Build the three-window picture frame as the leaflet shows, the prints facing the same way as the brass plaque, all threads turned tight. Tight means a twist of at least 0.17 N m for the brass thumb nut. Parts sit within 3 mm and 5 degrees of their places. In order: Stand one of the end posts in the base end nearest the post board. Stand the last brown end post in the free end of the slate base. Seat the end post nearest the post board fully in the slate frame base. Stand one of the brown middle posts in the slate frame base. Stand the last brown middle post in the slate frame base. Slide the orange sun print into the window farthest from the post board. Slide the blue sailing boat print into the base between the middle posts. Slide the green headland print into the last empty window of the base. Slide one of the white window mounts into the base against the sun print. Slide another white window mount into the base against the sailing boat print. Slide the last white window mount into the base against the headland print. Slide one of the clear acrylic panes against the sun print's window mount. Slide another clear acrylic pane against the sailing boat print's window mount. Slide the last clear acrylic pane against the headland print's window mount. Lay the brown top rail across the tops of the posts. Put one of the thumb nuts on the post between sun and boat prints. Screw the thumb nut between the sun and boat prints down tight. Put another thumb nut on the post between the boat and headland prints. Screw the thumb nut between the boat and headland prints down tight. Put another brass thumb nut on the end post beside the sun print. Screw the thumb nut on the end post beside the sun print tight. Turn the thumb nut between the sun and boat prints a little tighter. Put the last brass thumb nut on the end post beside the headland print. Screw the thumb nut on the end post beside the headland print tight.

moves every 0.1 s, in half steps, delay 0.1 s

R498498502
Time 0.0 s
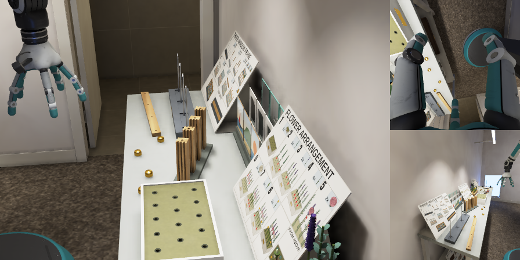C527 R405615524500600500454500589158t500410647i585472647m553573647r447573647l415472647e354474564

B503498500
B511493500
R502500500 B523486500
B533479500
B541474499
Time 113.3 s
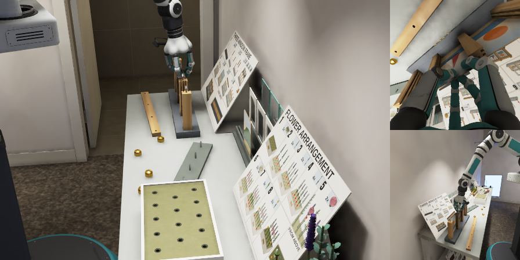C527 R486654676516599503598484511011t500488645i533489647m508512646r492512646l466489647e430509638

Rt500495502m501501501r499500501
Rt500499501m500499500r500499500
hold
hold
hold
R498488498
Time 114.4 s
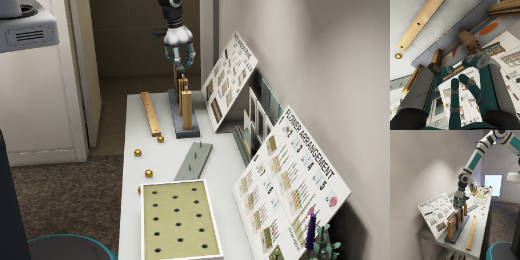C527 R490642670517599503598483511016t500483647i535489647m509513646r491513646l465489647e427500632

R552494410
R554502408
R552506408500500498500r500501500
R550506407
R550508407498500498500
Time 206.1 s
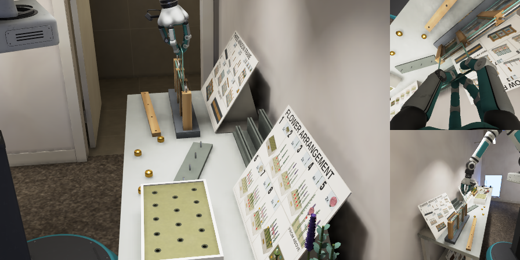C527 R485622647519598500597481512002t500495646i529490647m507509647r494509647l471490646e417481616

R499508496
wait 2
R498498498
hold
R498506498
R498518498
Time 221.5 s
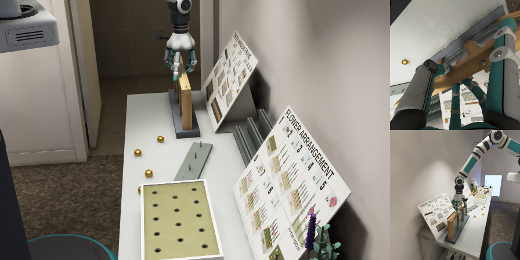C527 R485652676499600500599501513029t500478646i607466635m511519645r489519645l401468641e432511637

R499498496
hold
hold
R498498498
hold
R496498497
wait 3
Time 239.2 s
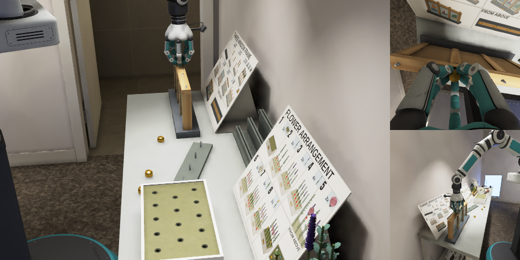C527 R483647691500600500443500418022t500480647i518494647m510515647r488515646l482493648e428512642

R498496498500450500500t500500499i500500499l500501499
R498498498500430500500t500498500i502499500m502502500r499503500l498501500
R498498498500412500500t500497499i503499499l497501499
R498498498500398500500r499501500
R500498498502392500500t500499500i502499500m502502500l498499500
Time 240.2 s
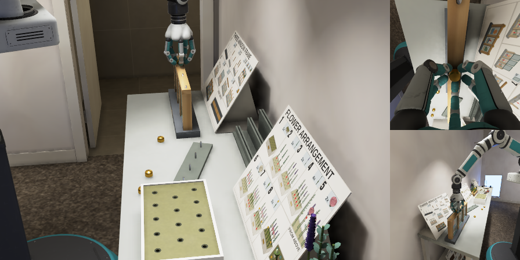C527 R483647691500600500584500446029t500477646i521493646m514518647r487518647l478493647e428513642

R498496498500392500500
R500498498502392500500
R500498498502392500500
R499498496500392500500
R498498498500392500500
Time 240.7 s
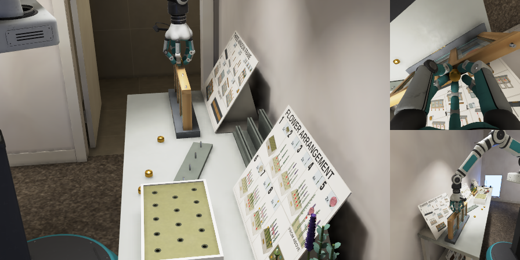C527 R483647691500600500591500542030t500477646i521493646m514519647r486519647l478493647e428512642

R498498498500392500500
R498498498500392500500
R498498498500392500500
R500498498500392500500
R500496498500392500500
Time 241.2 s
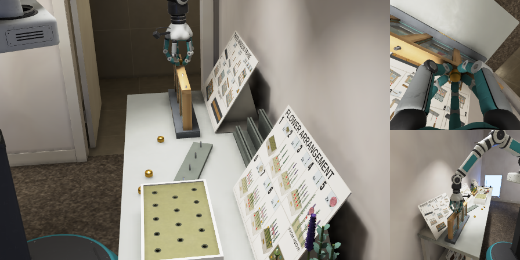C527 R483647691500600500514500599030t500477646i521493646m514519647r486519647l478493647e428513642

R499496496500392500500
R498498498502392500500
R498498498502392500500
R498498498500392500500
R499498496500392498500
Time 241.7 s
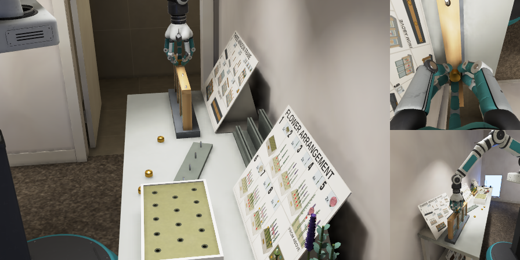C527 R483647691499600500424500565030t500477646i521493646m514519647r486519647l478493647e428513642

R498498498500392500500
R500496498500392500500
R500498498502392500500
R499498496502408500500
R499498496500436500500
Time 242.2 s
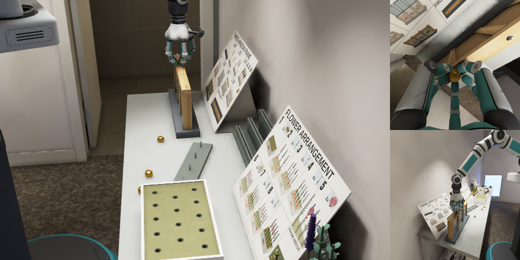C527 R483647691499600500406500466030t500477646i521493646m514519647r486519647l478493647e428513642

R498498498500464500500
R498498498500486500500
hold
hold
Rt500503500i497501500m497497500r503497500l503501500
R500498498500506500500t500505500i496501500m497496500r503496500l505501500
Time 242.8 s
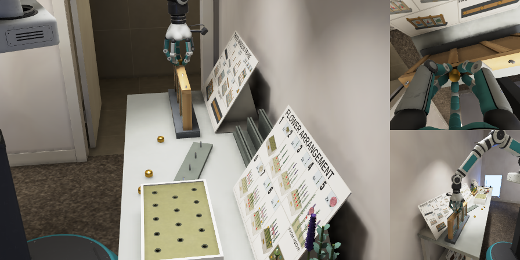C527 R483647691500600500413499451029t500478647i521493647m513518647r487518647l478493647e428513642

R500498498500518500500t500505500i495501500m497495500r503495500
R498498498500530500500t500505500i495502500m497495500r503495500l505502500
R498496498502552498500t500499500i495502500m499499499r500499499l501500500
R498498498502572498500t500504498i495502497m495495496r504494496l505502497
R498498498500590500500t500509495i489504493m492491493r507489493l511503494
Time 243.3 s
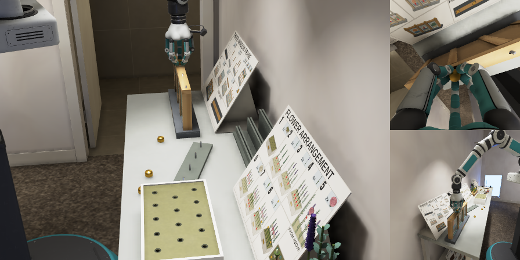C527 R483647691500600500402500480022t500481647i517494648m512515647r489516648l481494647e428512642

R498498498500602502500t500512494i485505490m489487491r510485490l515505491
R500496498500606500500i486505491
R500496498500608500500m490488492
R500496498500608500500r508486491l514504492
R500496498500608500500
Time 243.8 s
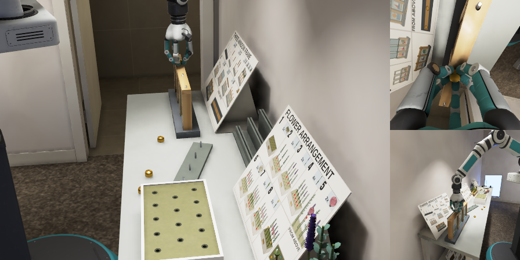C527 R483647691500600500426500568019t500482646i516495646m511514646r490515647l483494646e428513642

R500496498500608500500
R500496498500608500500
R500496498500608500500
R500496498500608498500
R501496496500610498500
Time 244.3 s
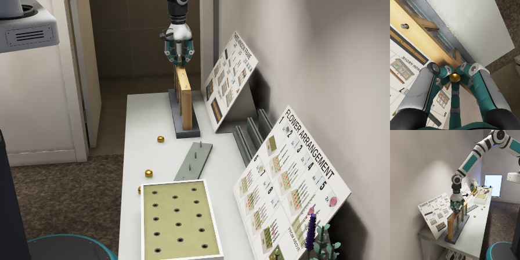C527 R483647691500600500517500599019t500482646i517495646m511514646r490515646l483494646e428513642

R501494496502610500500
R501496496502608500500
R501496496500608500500i486504492r507486492
R499494496500608500500
R499494496500608500500
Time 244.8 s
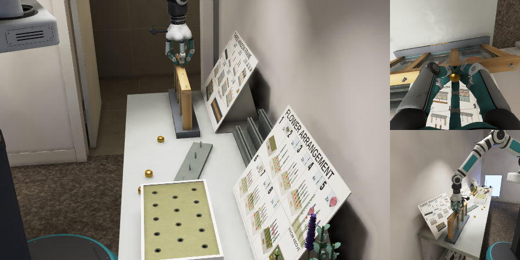C527 R483647691500600500592500539019t500482646i517494646m511513646r490515646l483494646e428512642

R499496496500608500500
R499496496500608500500
R499494496500608500500
R499494496500608500500
R499494496502608500500
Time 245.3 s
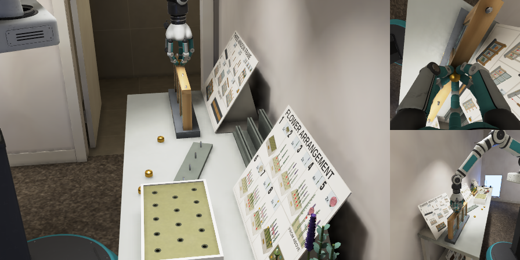C527 R483647691500600500576500436019t500482647i517494646m511513646r490515647l483494646e428513642

R499494496502608500500
R499494496500608500500
R498494498500608500500
R498494498500610500500
R498494498500608500500
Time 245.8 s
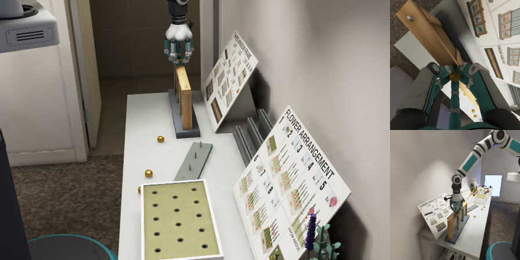C527 R483647691500600500497500400019t500482647i517494646m510513646r490515647l483494646e428512642

R498494498500590500500
R498494498500562500500
R498494498500534500500
R498494498500514500500
hold
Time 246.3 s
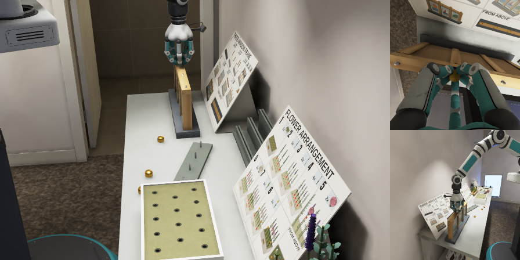C527 R483647691500600500441500419019t500482647i517494646m510513646r490515647l483494646e428513642

Rt500512494i486503492m490489492r506486492l513505493
hold
hold
R498494498500498500500t500508496i490502495m493492495r505490495l509504495
R498494498500494500500t500502499i497501499m498498499r502497499l503501499
R498494498500482500500t500499500i501500500m501500500r500501500l499500500
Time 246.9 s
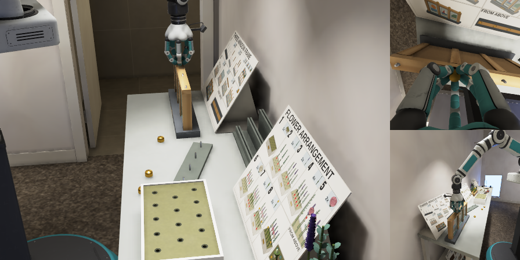C527 R483647691500600500442500419020t500482647i517494647m510514647r489515647l483494647e428513642

R498496498500470500500
R498496498500450500500t500499499i500499499m500500499r500500499
R498498498502428500500i500499499m500500499r499501499l499500499
R500498498502410500500t500497499i503499499m502502499r498503499l497499499
R501498496500398500500t500497500i503499500m502502499r498503500l497499500
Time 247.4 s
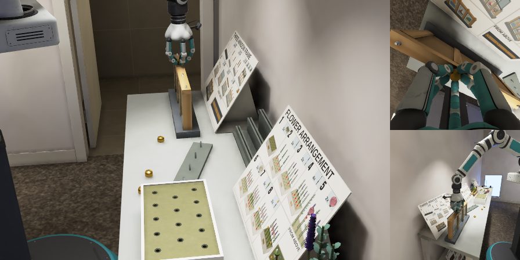C527 R483647691500600500492500400025t500479646i519494646m512516647r488517646l481493646e428512642

R499498496500392500500i502499500
R498498498500392500500
R498498498500392498500
R499498496500392500500
R499498496500392500500
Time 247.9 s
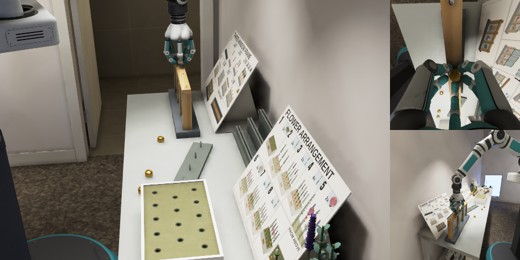C527 R483647691500600500579500439029t500477646i521493646m513518646r486519647l479492646e428512642

R500498498500392500500
R498498498500392500500
R498498498500392500500
R498498498500392500500
R501496496500392500500
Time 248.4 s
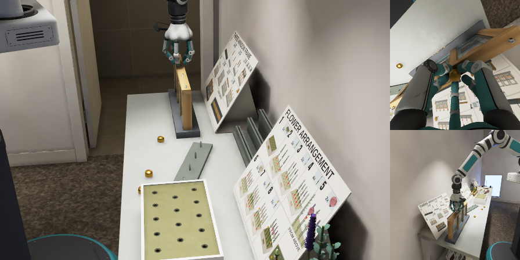C527 R483647691500600500594500534029t500477646i521493646m513518646r486519647l479492646e428512642

R499498496500392500500
R498498498500392500500
R498498498500392500500
R498498498500392500500
R498498498500392500500
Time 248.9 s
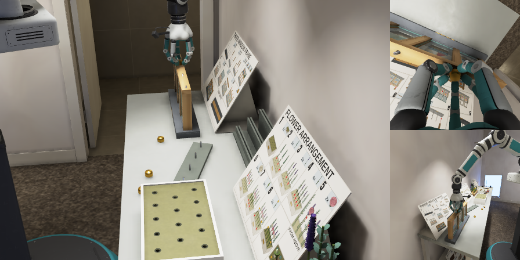C527 R483647691500600500522500597029t500477646i521493646m513518646r486519647l479492646e428512642

R498498498500392500500
R500496498500392500500
R501496496500392500500
R499498496500392500500
R498498498500392498500
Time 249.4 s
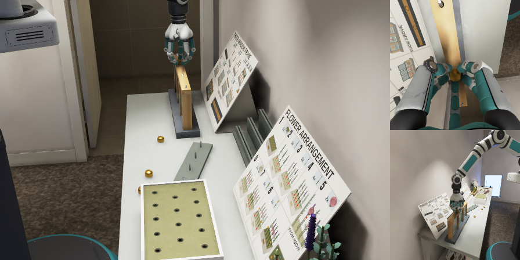C527 R483647691500600500430500571029t500477646i521493646m513518646r486519647l479492646e428513642

R498498498500392498500
R498498498500392500500
R498498498500392500500
R500498498500392500500
R500496498500410500500
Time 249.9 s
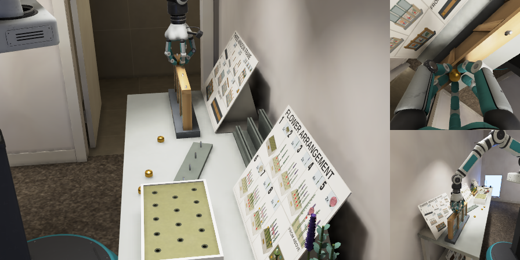C527 R483647691500600500404500471029t500477646i521493646m513518646r486519647l479492646e428512642

R499498496500438500500
R499498496502466500500
R498498498502486500500
hold
hold
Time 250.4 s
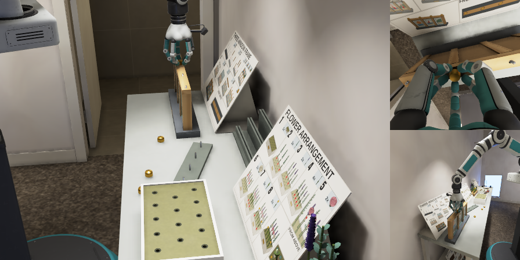C527 R483647691500600500413500451029t500477646i521493646m513518646r486519647l479492646e428512642

Ri501500500m500501500
R499498496500502500500t500503500i498501500m498498500r502497500l503502500
R499498496500506500500t500504500i497501500m498497500r503496500l504502500
R501498496500518500500t500504500m498497500r503496500l504502500
R500496498500530500500t500504500i496501500m498497500r503496500l504501500
R498498498500552500500t500499500m497497500r500499499l500499500
R498498498500572500500t500499500i496502500m500501500r500499499l500499500
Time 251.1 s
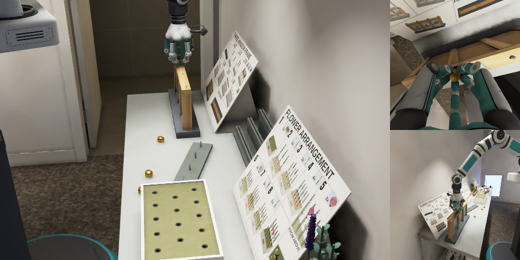C527 R483647691500600500406500466022t500481647i518494647m512516647r489516648l482494647e428512642

R498498498500590500500t500505498i496502498m497496498r504494497l506502497
R500498498500602500500t500509496i491504494m493491494r508489494l512504494
R500498498500608500500t500512494i486505491m490487491r510485491l517505491
R498496498500608500500
R498496498500608498500l515504492
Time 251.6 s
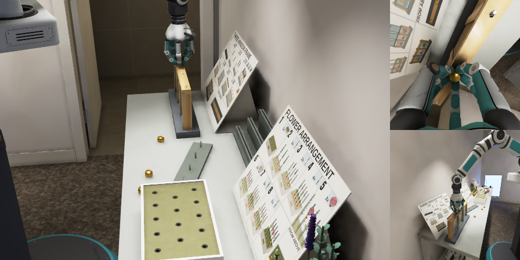C527 R483647691500600500414500552019t500482646i517494646m511514646r491515646l483495646e428513642

R501496496500608500500m491489492
R501496496500608500500i487506492
R498496498500608500500
R498494498500608500500
R498494498500608500500
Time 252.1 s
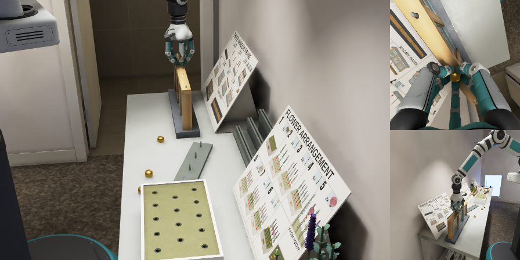C527 R483647691500600500497500600019t500482646i517494646m511514646r491515646l483495646e428513642

R501496496500608500500
R501494496500608500500l515503492
R498494498500608500500
R498496498500608500500
R498494498502610498500
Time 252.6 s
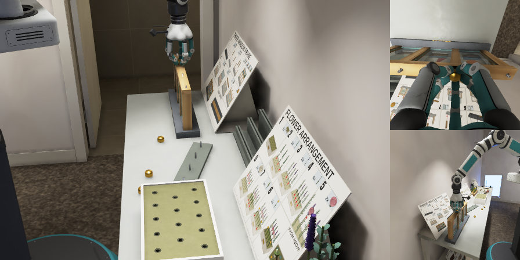C527 R483647691500600499582501557019t500482646i517494646m511514646r491515646l483495646e428513643

R499494496502610498500
R501494496500608500500
R500494498500608500500
R498494498500608500500
R498494498502608500500i488507493r508486491l515502492
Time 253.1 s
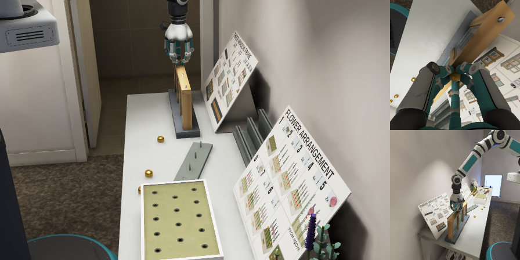C527 R483647691500600499592500461019t500482646i517494646m511514646r491515646l483495646e428513642

R500494498502608500500
R500494498500608498500
R498494498500608498500
R498494498500608500500
R501494496500608500500
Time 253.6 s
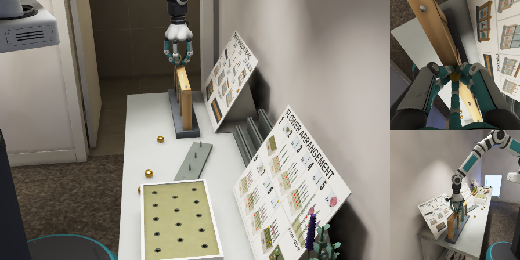C527 R483647691500600500517500401019t500482646i517494646m511514646r490514646l483494646e428513642

R501494496500608500500
R498494498500592498500
R498494498500564498500
R500494498500536500500
R500494498500514500500t501509495i490505494m493491494r508488492l513503493
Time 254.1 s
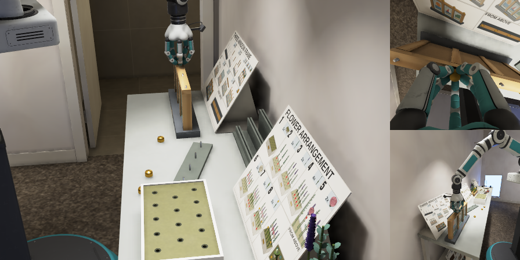C527 R483647691500600500441500419019t500482646i517495646m511514646r490514646l483494646e428513642

Ri490504494
Rt501510495i489505493m492489493r510487491l514503492
Rt501509495m492490493r509487491
Rt500504498i495502497m496495497r504494496l507501497
R499494496500496500500t500499500i500500501m500500501r499500500l500500501
R499494496500488500500i501500500m500501500l499500500
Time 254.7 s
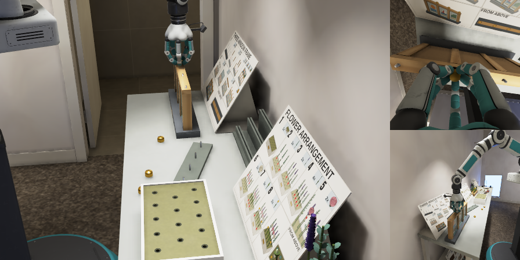C527 R483647691500600499441500419021t500481646i518494646m511515647r489515647l482494647e428513642

R498496498500476500500r500500499
R498498498500458500500t500500499i501500499m501500499r500500499l500500499
R499498496500436500500t500499499m501501499r500501499l499500499
R499498496500416500500t500497500i503499500m502502500r499502500l498499500
R499498496500402500500i502499500l498499499
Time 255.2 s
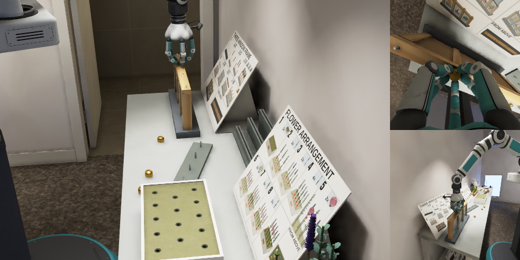C527 R483647691500600499493499400026t500479646i520494646m513517646r488517647l480493647e428512642

R498498498500394500500t500499500m501501500r500501500
R498498498500392500500t500499500r499501500l498500500
R498498498500392502500
R499498496500392502500i501500500
R499498496502392500500m500501500
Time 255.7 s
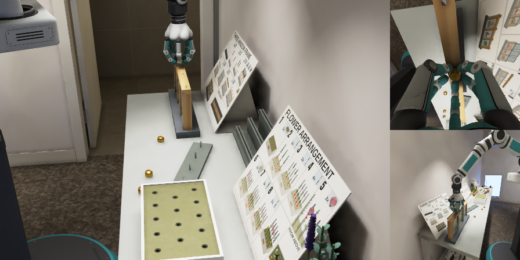C527 R483647691500600499574500433029t500477646i521493646m513518646r487518647l478493646e428513642

R498498498502392500500
R498498498500392500500m500501501
R498498498500392500500i500500501
R500498498500392500500
R500498498500392500500
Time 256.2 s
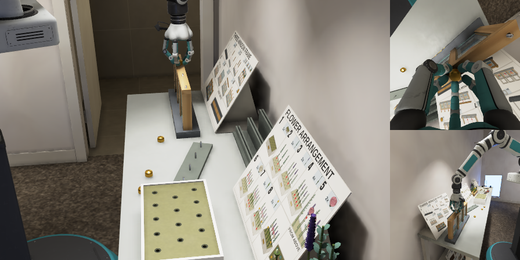C527 R483647691500600500597500526030t500477646i522493647m514519647r487518647l478493646e428512642

R499498496500392500500
R498498498500392500500
R498496498500392500500
R498498498500392500500
R500498498500392500500
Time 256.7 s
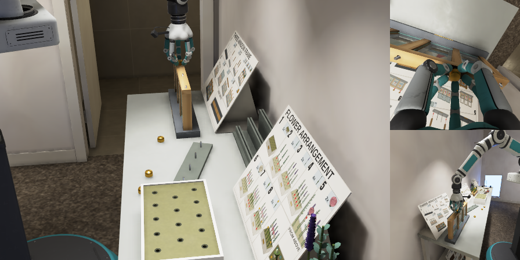C527 R483647691500600500531500595030t500477646i522493647m513519647r487518647l478493646e428512642

R500498498500392500500
R499496496500392500500
R499496496500392500500
R498498498500392500500
R498498498500392500500
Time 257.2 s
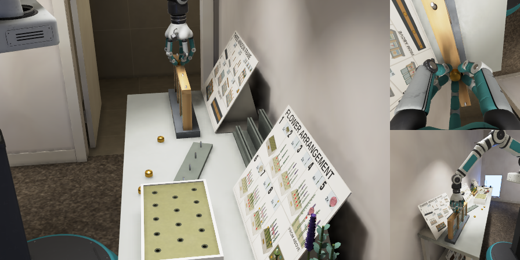C527 R483647691500600500436500577030t500477646i522493647m513519647r487518647l478493646e428513642

R498498498500392500500
R500498498500392500500
R500498498500392500500
R498498498502392500500
R498496498502400500500
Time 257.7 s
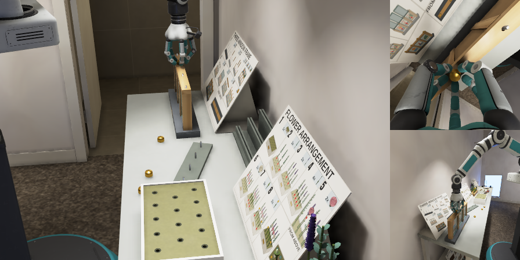C527 R483647691500600500402500479030t500477646i522493647m513519647r487518647l478493646e428513642

R499496496500424500500
R499498496500452500500
R498498498500478500500
hold
hold
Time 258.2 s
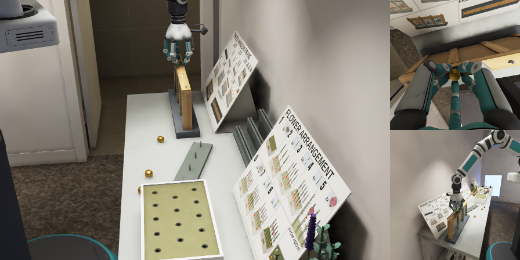C527 R483647691500600499413500450030t500477646i522493647m513519647r487518647l478493646e428513642

Ri498500500m499499500r500499500
R500498498500506500500t500503501i495501500m497496500r502497500l504501500
R500498498500518500500t500504501i494502500m497495500r503496500
R499498496502532498500t500505500i494502499m497495499r503496500l505501500
R499498496502552498500t500506500i498501499m499499499r503496500l505501500
R498498498500572500500t500502499i497501498m498498499r501498499l502500499
